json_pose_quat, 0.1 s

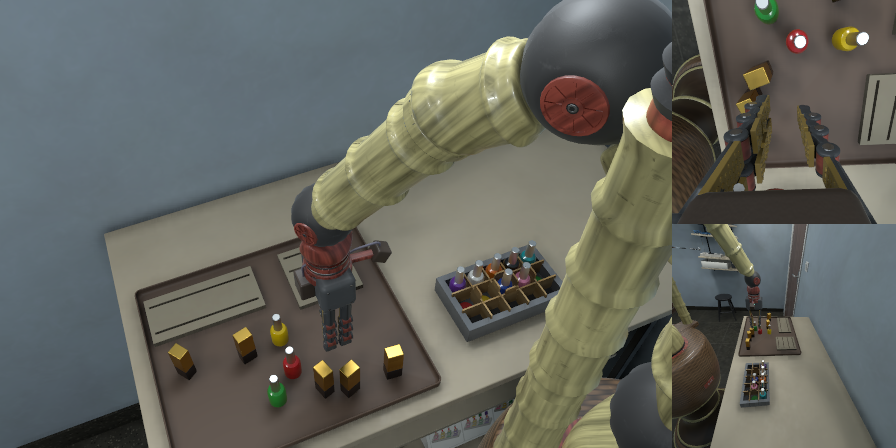R 294 371 137, 0 0 -100, 93 36 0, 28. Base. Camera -234 344 1011, 65 2 -76, -1 -100 -3
{"arm": {"position": [0.294, 0.371, 0.137], "rotation": [0.002, 0.566, 0.824, -0.001], "gripper": 0.028}, "base": [0.000, 0.000, 0.000]}

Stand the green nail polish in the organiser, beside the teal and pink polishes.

{"arm": {"position": [0.266, 0.422, 0.132], "rotation": [-0.002, 0.566, 0.824, 0.001]}}
